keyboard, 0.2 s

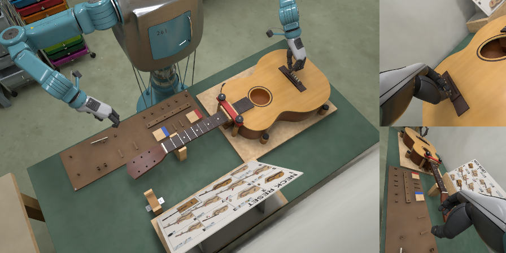R -298 886 466, 0 100 0, 95 0 -32, 41, tips 15 19 125, 24 74 126, 6 74 125. L 445 941 757, 6 100 -7, -52 10 85, 0, tips 16 -40 124, 24 -54 126, 6 -55 125. Base. Camera 1089, 0 89 45, 100 0 0

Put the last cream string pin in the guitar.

L> f1
